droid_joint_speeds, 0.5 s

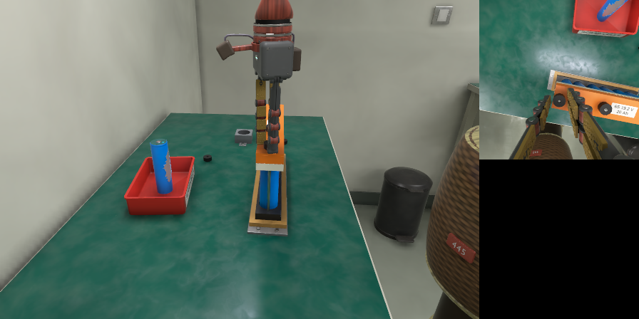R joints 18 12 26 97 0 45 168, 546 -163 201, -1 0 -100, -9 -100 0, 34. Torso joints 293. Base. Camera 725 379 444, -19 -87 -45, -98 22 -1

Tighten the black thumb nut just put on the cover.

[-0.01, -0.01, 0.00, 0.00, -0.01, 0.00, -0.59, 0.74, 0.000, 0.000, 0.000, 0.000]
